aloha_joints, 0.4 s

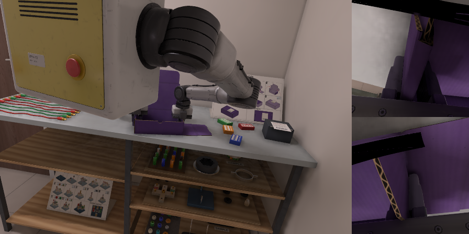R joints 66 19 -92 83 68 -77 34, 530 -50 17, 2 1 -100, 53 -85 0, 3. L joints 76 35 -110 113 67 -69 116, 412 130 28, 0 -1 -100, 53 -85 1, 22. Torso joints 489. Base. Camera -369 -392 415, 87 36 -34, 41 -91 10
[1.319, 0.617, -1.920, 1.971, 1.163, -1.207, 2.028, 0.23, 1.156, 0.337, -1.607, 1.450, 1.185, -1.339, 0.600, 0.03, 0.489, 0.000, 0.000, 0.000]

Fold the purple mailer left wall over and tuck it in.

[1.320, 0.619, -1.920, 1.975, 1.172, -1.214, 2.027, 0.10, 1.141, 0.330, -1.618, 1.428, 1.187, -1.338, 0.594, 0.04, 0.488, 0.000, 0.000, 0.000]
